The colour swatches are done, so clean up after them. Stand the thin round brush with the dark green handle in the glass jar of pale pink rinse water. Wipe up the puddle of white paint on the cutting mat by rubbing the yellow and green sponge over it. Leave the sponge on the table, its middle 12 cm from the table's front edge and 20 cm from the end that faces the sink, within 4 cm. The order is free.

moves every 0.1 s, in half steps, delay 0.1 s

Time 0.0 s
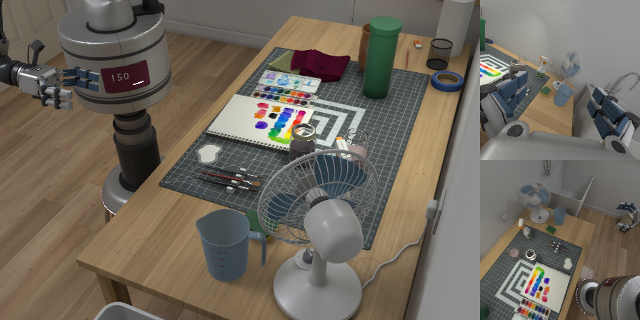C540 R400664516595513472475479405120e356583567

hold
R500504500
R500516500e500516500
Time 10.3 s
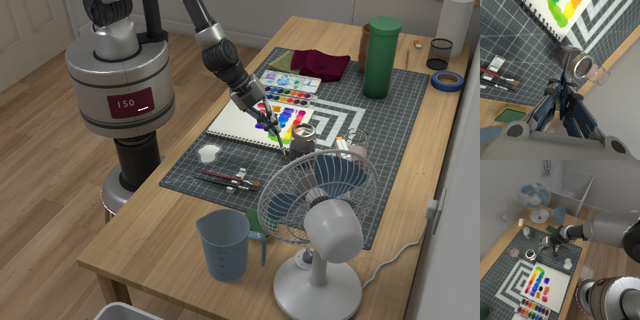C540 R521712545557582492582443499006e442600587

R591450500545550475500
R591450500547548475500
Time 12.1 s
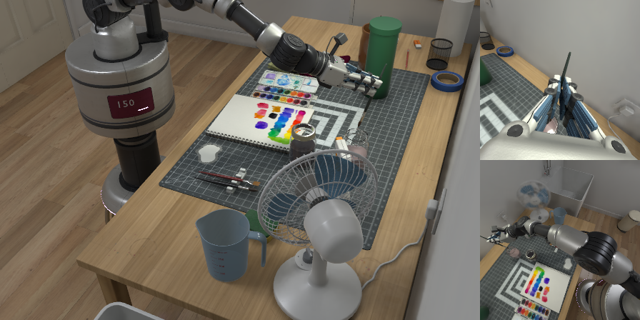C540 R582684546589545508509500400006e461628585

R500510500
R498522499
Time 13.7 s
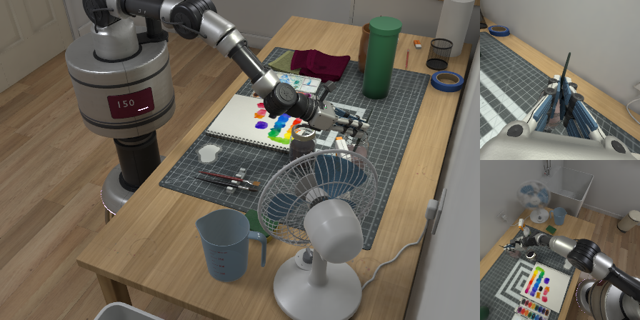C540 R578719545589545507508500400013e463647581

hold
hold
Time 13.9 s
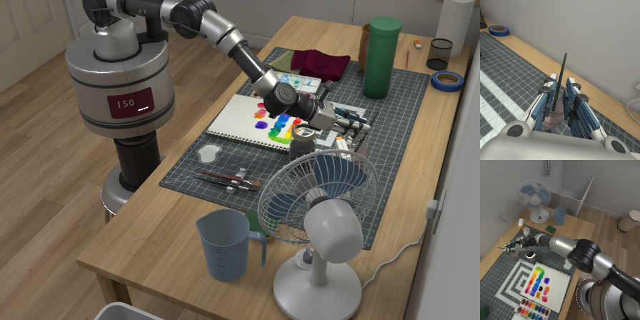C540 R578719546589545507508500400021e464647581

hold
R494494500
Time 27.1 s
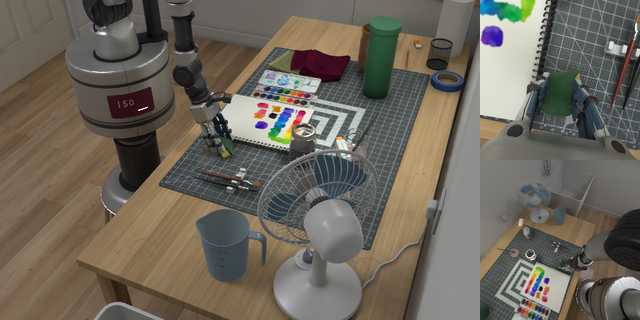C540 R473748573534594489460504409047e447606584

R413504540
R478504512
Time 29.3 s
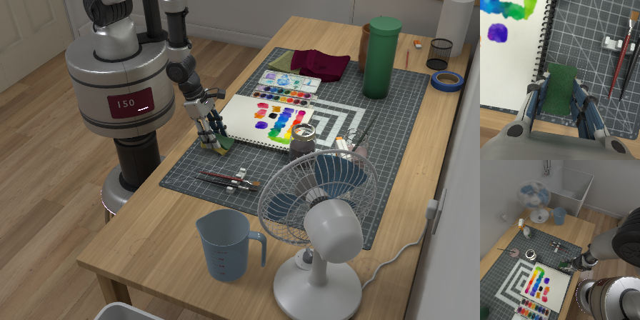C540 R471743571535593489457506410046e442601584

R455464419508526492500
R447474402509528494500
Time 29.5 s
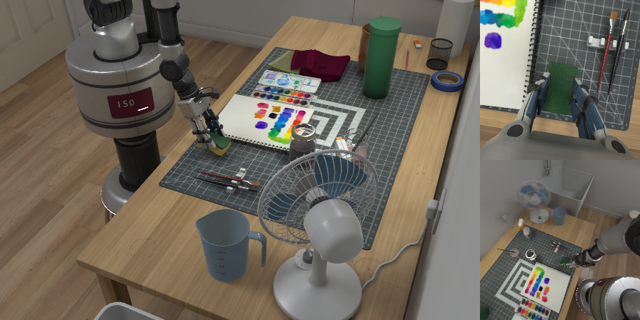C540 R467739563537592489449510414046e435599580

R443480395507530494500
R441486394505528495500
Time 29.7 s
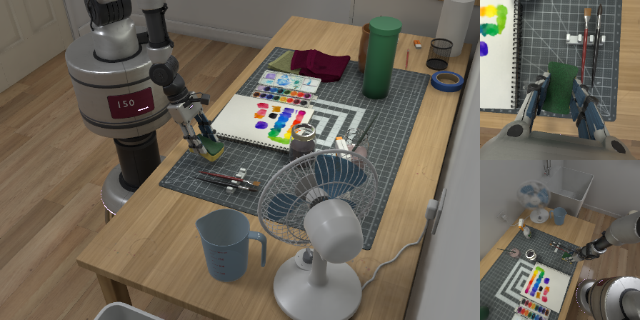C540 R461737552537592488441513421046e427598576

R441492396503524497500
R443498395502520499500
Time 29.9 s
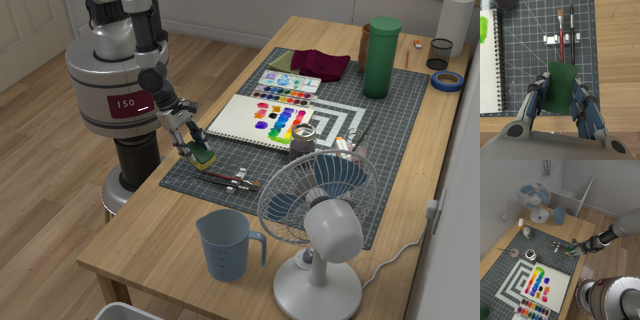C540 R455736541538592486434516426046e420598571

R442500393499518502500
R440506392497518505500
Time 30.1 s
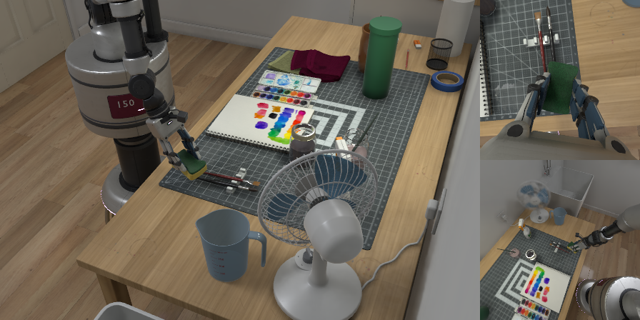C540 R449736530536592484430516431046e415600568

R441510394496516507500
R442514393496514507500
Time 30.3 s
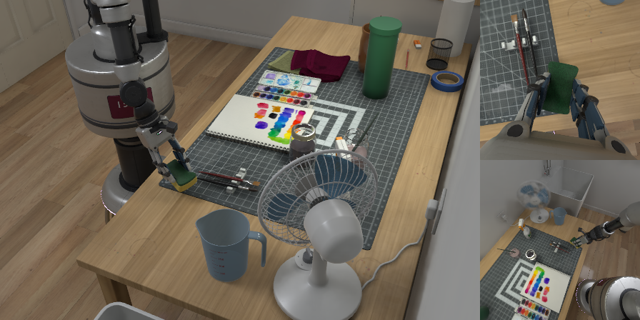C540 R443737519533592481425513435046e412603564

R443518397494512508500
R447524404492512510500
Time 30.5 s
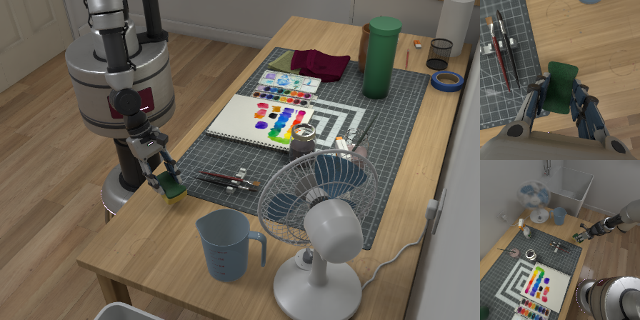C540 R437739508530593478422511438046e408607560

R455530419492510510500
R471534448
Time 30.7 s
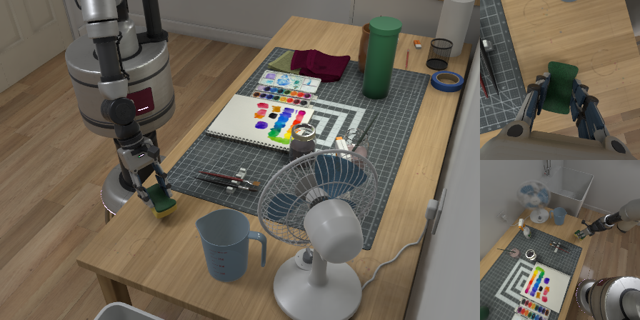C540 R432742500526593475420506441046e407612557

R484536471497504503500
R495528489
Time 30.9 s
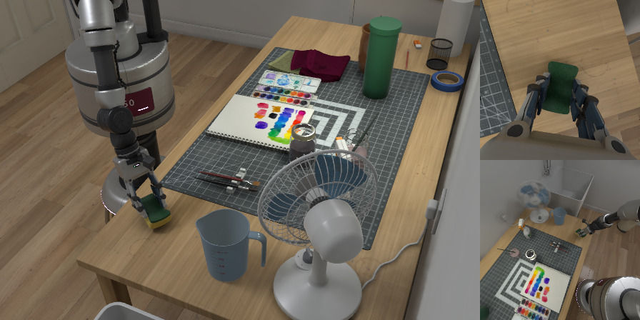C540 R429746496525593474419505442046e406616555

R501518498
hold
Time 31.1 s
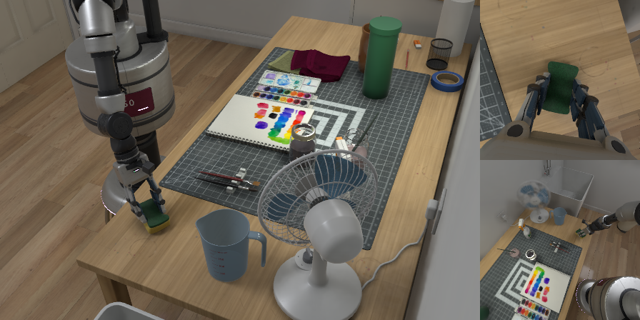C540 R429748496524593473419504442046e406617554

R502504499
hold
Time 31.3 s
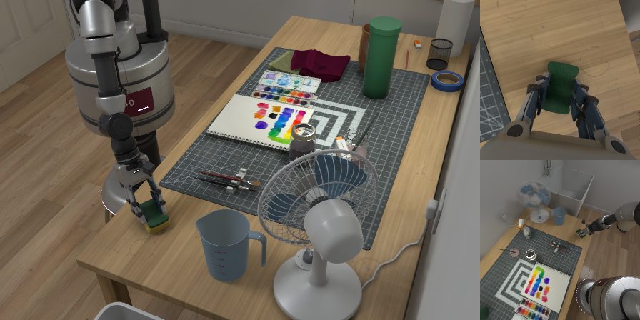C540 R429748496524593473419504442046e406617554

hold
hold
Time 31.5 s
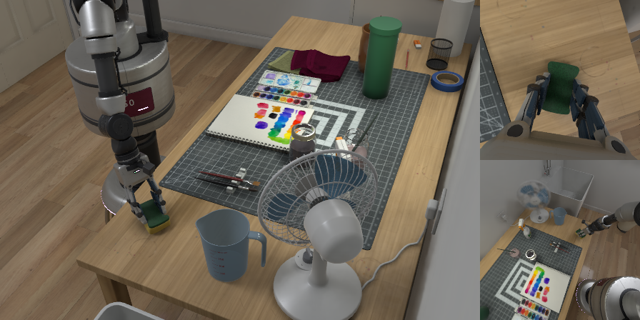C540 R430748496524593473419504442046e406617554

R500502500500498500540
R501500502
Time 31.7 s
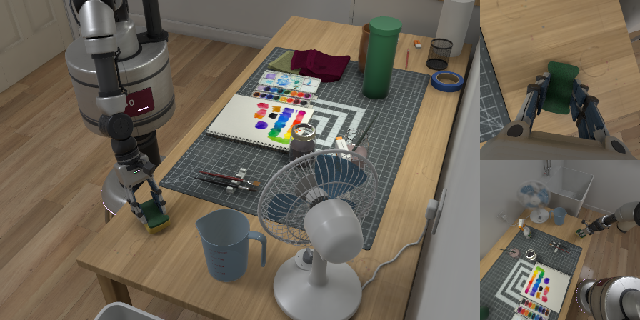C540 R430748496524593473419504442050e406617554

hold
hold
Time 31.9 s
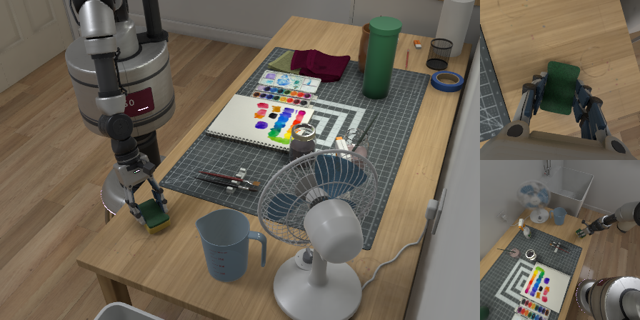C540 R430748496524593473419504441063e406617554

hold
hold
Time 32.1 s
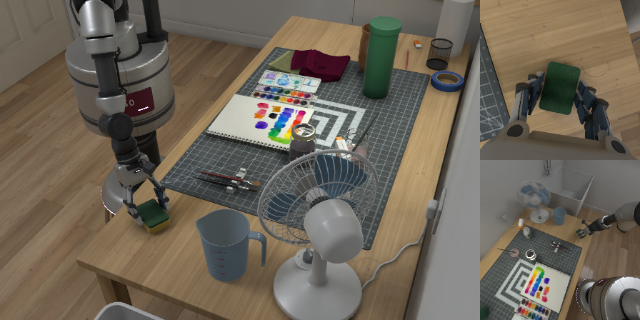C540 R430748496524593473419504441078e406617554

hold
hold
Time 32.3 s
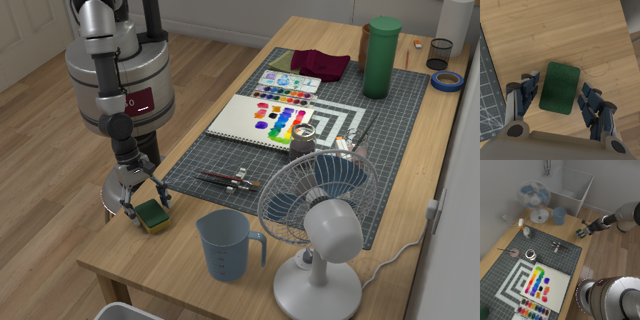C540 R430748496524593473419504441086e406617554

hold
R500498500
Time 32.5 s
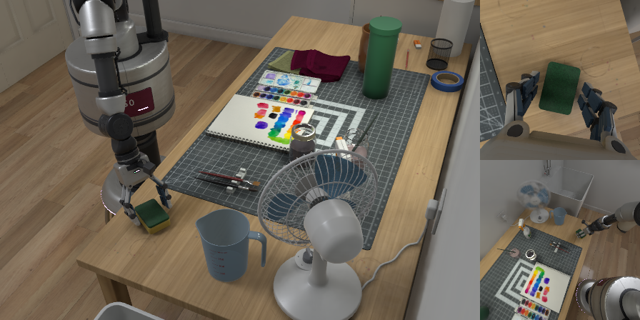C540 R430748496524593473419504441086e406617554

hold
R500498500
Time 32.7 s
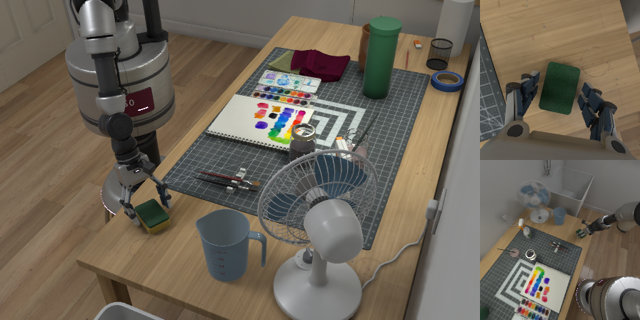C540 R430748496524593473419504441086e406617554

R498494501
R497488503
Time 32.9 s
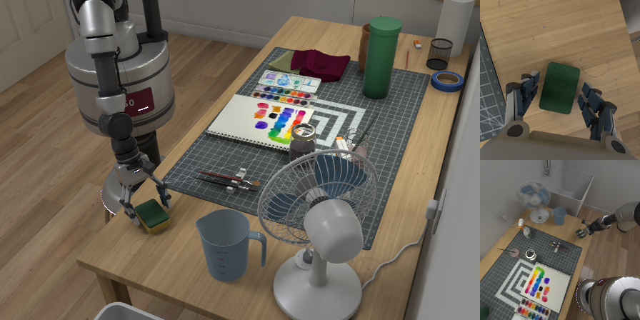C540 R429748496524593473419504441086e406617554

R494476508
R490460511
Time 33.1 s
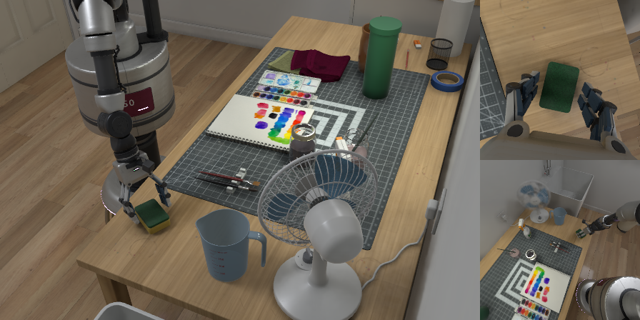C540 R429745497524593473419504441086e406615555

R487442514
R487428514
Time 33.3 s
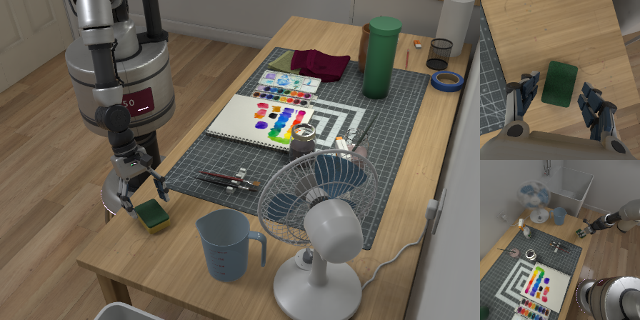C540 R428740498525593473419504441086e404610558

R487420514
R485418514
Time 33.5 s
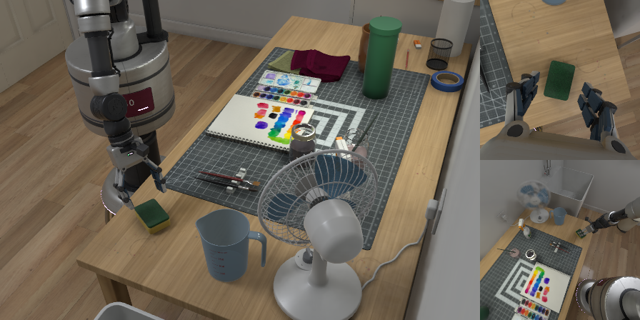C540 R426731499525593473419504441086e403603562

R487432514
R492450508
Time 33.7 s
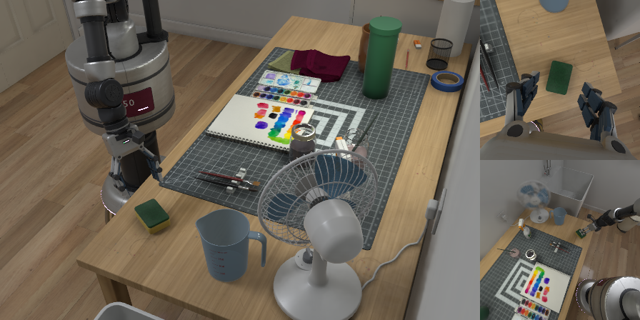C540 R425724501524593473419504441086e402598566

R497472505
R499490502
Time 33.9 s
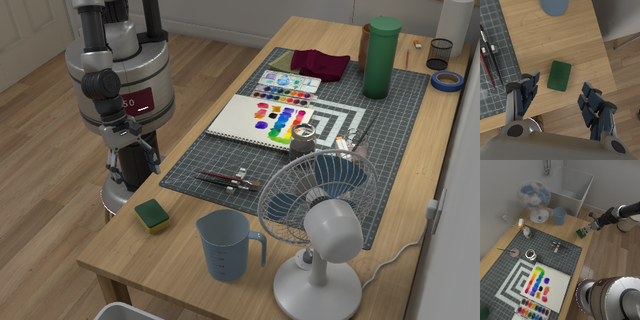C540 R425720501524593473419504441086e401595568

hold
R500500500
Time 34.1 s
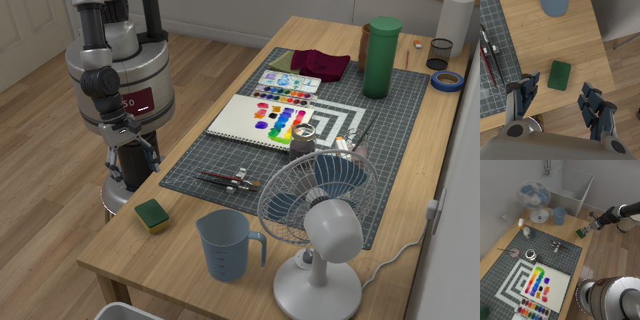C540 R424720502524593473419504441086e401595569

hold
hold
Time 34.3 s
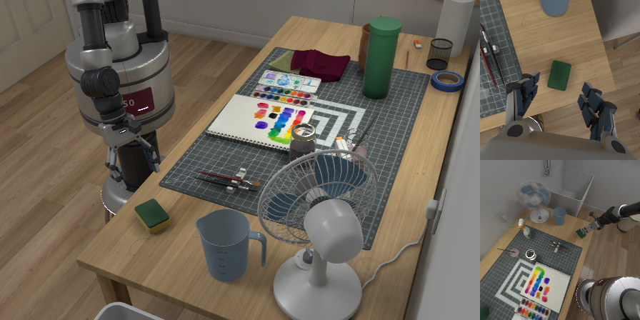C540 R424720502524593473419504441086e401595569

hold
hold
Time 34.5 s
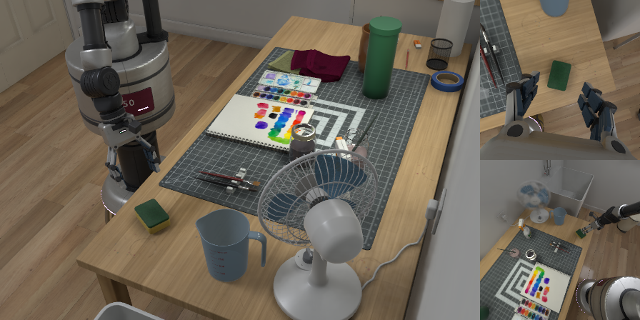C540 R424720502524593473419504441086e401595569

hold
hold
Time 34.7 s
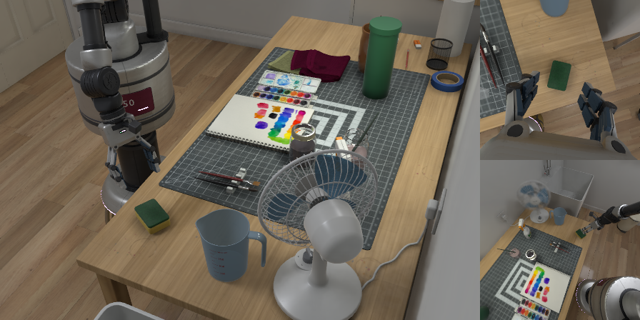C540 R424720502524593473419504441086e401595569

hold
hold
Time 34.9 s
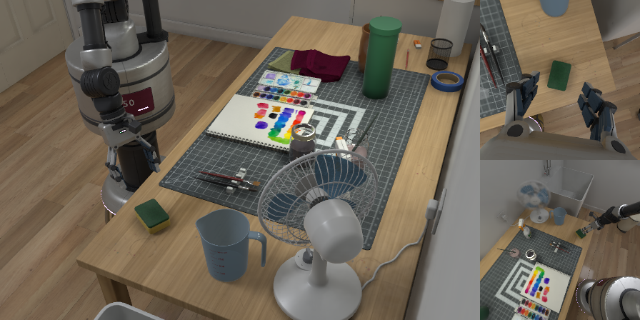C540 R425720502524593473419504441086e401595569

hold
hold
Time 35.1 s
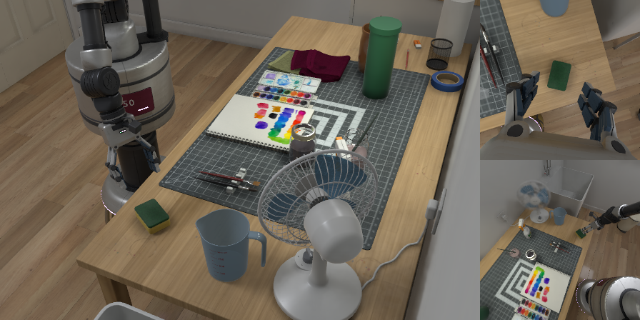C540 R424720502524593473419504441086e401595569

hold
hold
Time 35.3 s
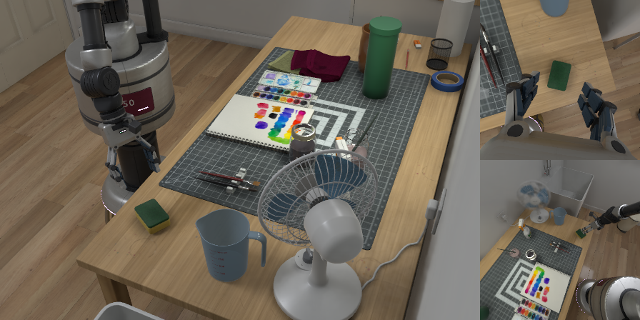C540 R425720502524593473419504441086e401595569

hold
hold
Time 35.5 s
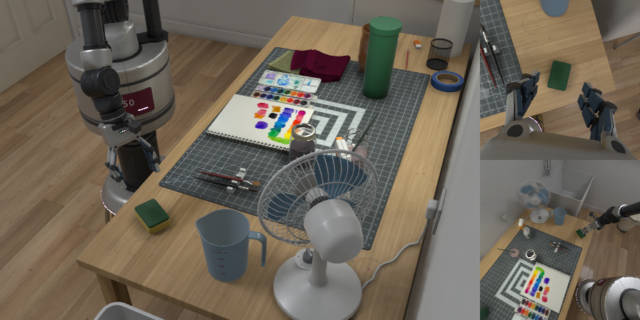C540 R424720502524593473419504441086e401595569

done
